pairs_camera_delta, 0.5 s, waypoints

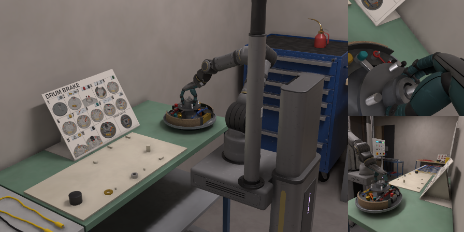R 71 -64 2022, 3 92 40, -85 -19 49, 41, tips 13 11 104, 20 64 105, 5 65 106. Base. Camera 1689, -3 -92 -38

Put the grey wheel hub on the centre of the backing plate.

position x=+0 y=+1 z=-1 rotation rx=+0.1 ry=+0.0 rz=+0.0 grip=+5 thumb thumb_x=+0 thumb_y=-3 thumb_z=+0 index index_x=+0 index_y=+3 index_z=+0 middle middle_x=+0 middle_y=+3 middle_z=+0 | base forward=+0 left=+0 turn_left=+0.0
